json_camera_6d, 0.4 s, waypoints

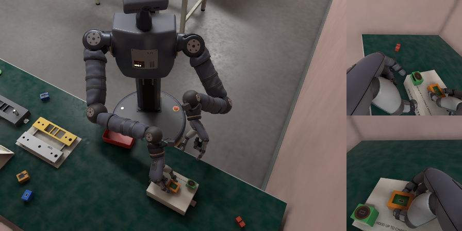R -4 288 1149, 59 68 44, -47 73 -49, 18, tips 16 24 124, 15 69 125, 6 45 62, -10 43 56, -22 41 51. L 73 153 1142, -44 88 17, -85 -47 25, 37, tips 15 -11 124, 15 -81 126, 6 -44 74, -10 -40 66, -22 -39 60. Camera 1198, 5 -54 -84
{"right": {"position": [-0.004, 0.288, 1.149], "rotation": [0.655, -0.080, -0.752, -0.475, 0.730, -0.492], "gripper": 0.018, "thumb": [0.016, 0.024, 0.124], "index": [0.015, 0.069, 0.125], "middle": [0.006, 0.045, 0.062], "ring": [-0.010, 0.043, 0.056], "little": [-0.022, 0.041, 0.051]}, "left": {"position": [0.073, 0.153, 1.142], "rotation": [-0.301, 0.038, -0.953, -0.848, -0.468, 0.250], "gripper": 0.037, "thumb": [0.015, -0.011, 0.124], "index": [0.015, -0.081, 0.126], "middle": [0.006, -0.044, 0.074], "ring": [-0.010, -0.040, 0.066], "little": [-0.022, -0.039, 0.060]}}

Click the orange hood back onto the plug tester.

{"right": {"position": [-0.004, 0.292, 1.155], "rotation": [0.657, -0.092, -0.749, -0.456, 0.743, -0.491], "gripper": 0.003, "thumb": [0.019, 0.064, 0.106], "index": [0.023, 0.028, 0.105], "middle": [0.006, 0.044, 0.063], "ring": [-0.011, 0.042, 0.056], "little": [-0.021, 0.041, 0.051]}, "left": {"position": [0.073, 0.153, 1.142], "rotation": [-0.301, 0.038, -0.953, -0.848, -0.468, 0.250], "gripper": 0.036, "thumb": [0.015, -0.012, 0.124], "index": [0.015, -0.081, 0.126], "middle": [0.006, -0.044, 0.074], "ring": [-0.010, -0.040, 0.066], "little": [-0.021, -0.039, 0.059]}}
